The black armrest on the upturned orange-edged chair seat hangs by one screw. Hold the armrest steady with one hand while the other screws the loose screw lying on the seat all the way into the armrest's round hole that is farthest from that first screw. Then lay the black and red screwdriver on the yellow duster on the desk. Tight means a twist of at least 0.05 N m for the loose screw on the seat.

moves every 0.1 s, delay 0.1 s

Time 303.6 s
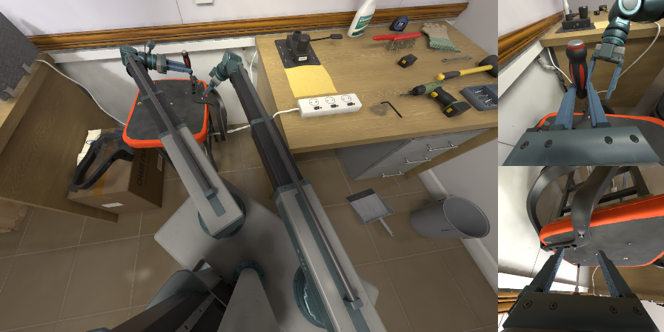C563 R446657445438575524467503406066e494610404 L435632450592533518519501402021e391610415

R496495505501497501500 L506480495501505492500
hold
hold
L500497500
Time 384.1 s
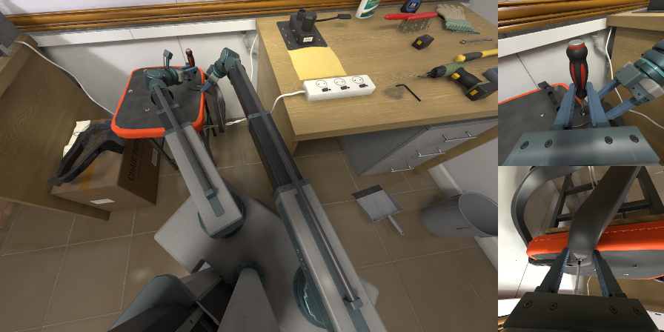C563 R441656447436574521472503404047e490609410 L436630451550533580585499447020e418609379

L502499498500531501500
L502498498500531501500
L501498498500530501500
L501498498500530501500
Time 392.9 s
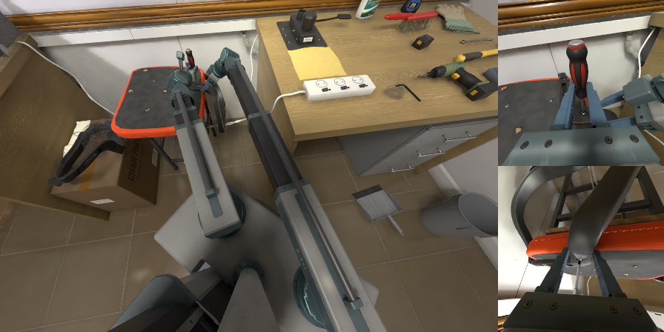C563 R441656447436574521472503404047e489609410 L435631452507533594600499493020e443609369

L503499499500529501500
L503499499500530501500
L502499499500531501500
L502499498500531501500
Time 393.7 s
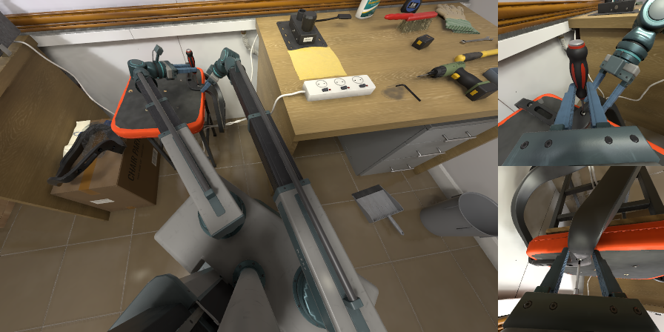C563 R441656447436574521472503404047e490609410 L437631451577533554558500418020e404609393

L501498498500530501500
L500498498500527501500
L500498498500522501500
L500498498500513500500
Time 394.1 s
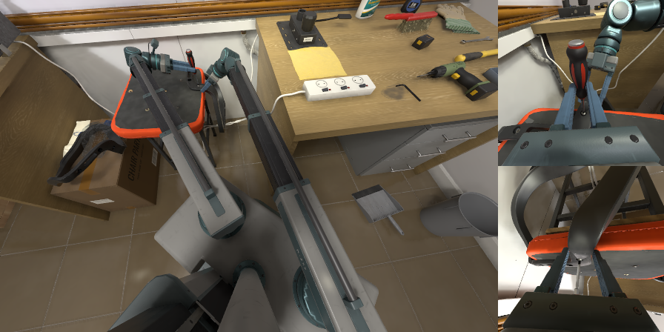C563 R441656447436574521472504404047e490609410 L437631450593533515516500401020e392609418

L499497499
L498494499501499499500
L498492499501496498500
L499493500501483498500
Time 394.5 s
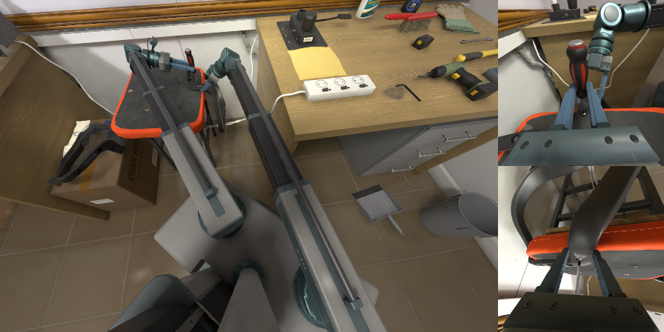C563 R441656447436574521472504404047e490609410 L437630449594532513514500401020e391609420

L500494501500469499500
L500496501500458500500
L499497502500451500500
L499497501500449500500
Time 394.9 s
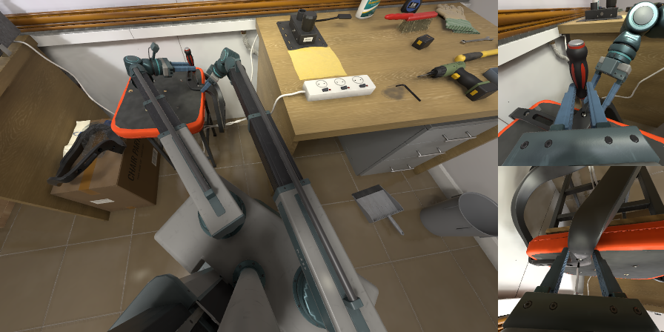C563 R441656447436574521472504404047e490609410 L437629450577530556558500419020e399609399

L499498500500450500500
L497499500499452500500
L497499499499455501500
L498497499500463501500
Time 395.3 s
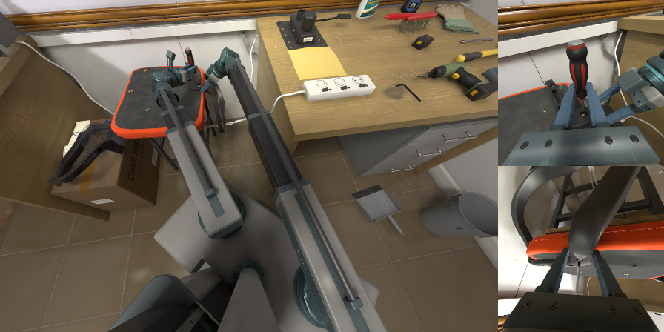C563 R441656447436574521472504404047e490609410 L436629451522531592597499477020e429609372

L499496499501473501500
L499497500500481500500
L500498500500485500500
L500498500500490500500
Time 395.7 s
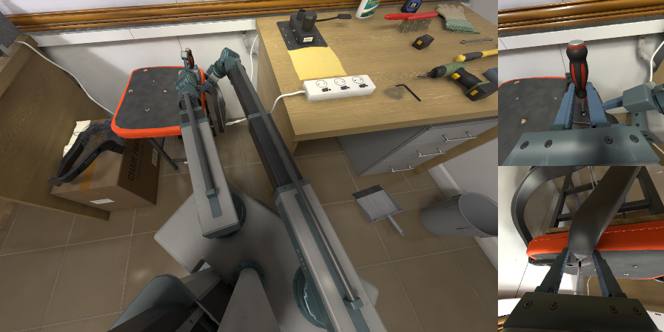C563 R441656447436574521472504404047e490609410 L435629451486531594599500515020e450609368

L500498500500495500500
hold
L500499500499500500500
L500500500
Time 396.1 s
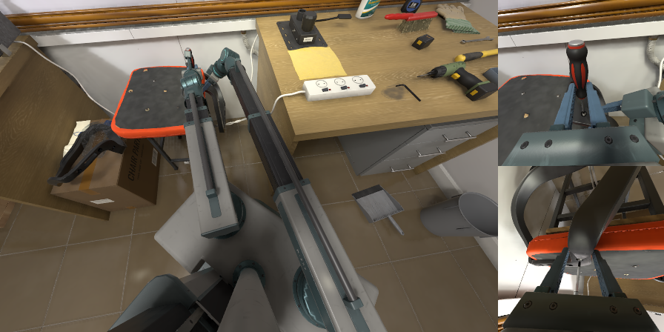C563 R441656447436574521472503404047e490609410 L435629451480531593598500521020e454609369

L500500500499500499500
L501500500499501499500
L501500500499503500500
L501499500499505500500
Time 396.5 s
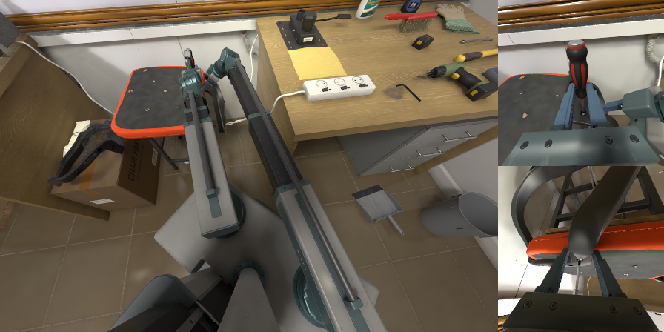C563 R441656447436574521472504404047e490609410 L435630451481533593598500520020e454609369

L500499499499507500500
L500499499499507500500
hold
hold
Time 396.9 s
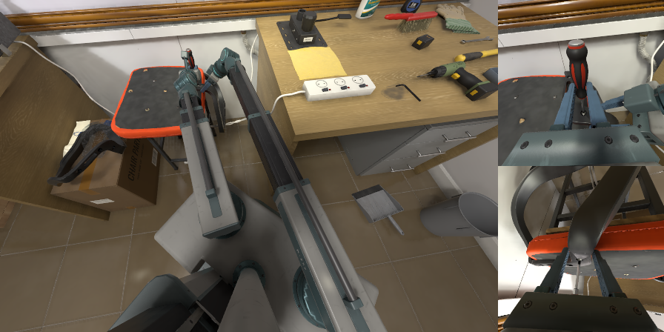C563 R441656447436574521472504404047e490609410 L435630452490533594599500511020e450609369

L501499499500500500500
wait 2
L500499499499505500500
L501500499499510500500
L501500500499516500500
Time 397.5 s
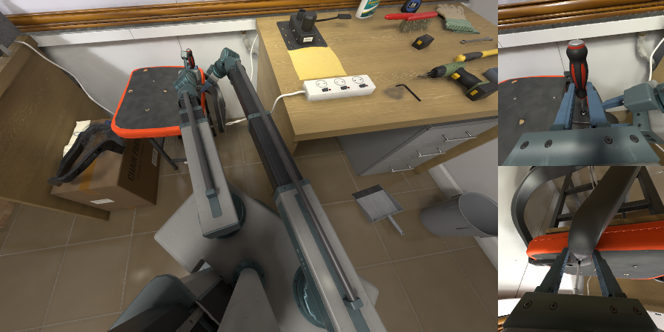C563 R441656447436574521472504404047e489609410 L435630452492533594600500508020e448609369

L502500500499522500500
L502500500499527500500
L503499499500529501500
L503499499500530501500
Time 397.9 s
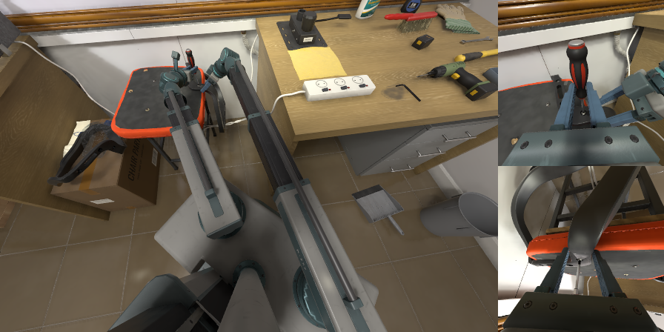C563 R441656447436574521472503404047e489609410 L436631452521534592598499478020e433609371

L502499499500531501500
L502499498500531501500
L502499498500531501500
L502499498500531501500
